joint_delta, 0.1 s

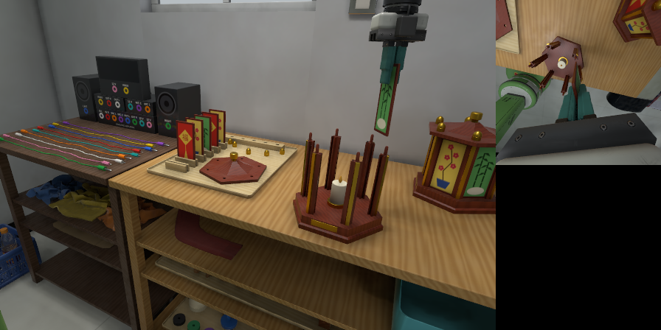R joints 97 103 -111 75 -75 77 -53, 599 -493 339, -8 -4 -100, 45 -89 0, 7. Torso joints 535. Base. Camera -140 -537 415, 82 42 -39, 46 -89 3

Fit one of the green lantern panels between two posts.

R498495497498497497505493 B500500500
